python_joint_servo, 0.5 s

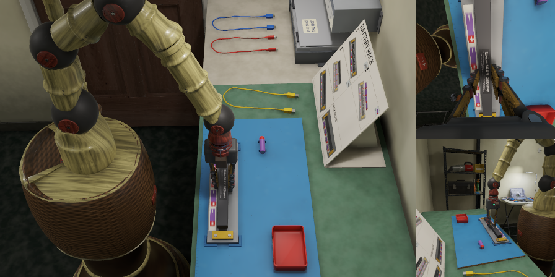R joints 1 1 43 112 1 24 84, 428 -6 52, 0 1 -100, 100 6 0, 29. Torso joints 267. Camera 557 -970 1320, -11 67 -74, 99 10 -6
arm.servo_j([0.022, 0.024, 0.749, 1.956, 0.018, 0.411, 1.468])
arm.gripper.move(0.029)
torso.move(0.267)

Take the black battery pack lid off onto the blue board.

arm.servo_j([0.022, 0.006, 0.738, 1.965, 0.019, 0.429, 1.467])
arm.gripper.move(0.000)
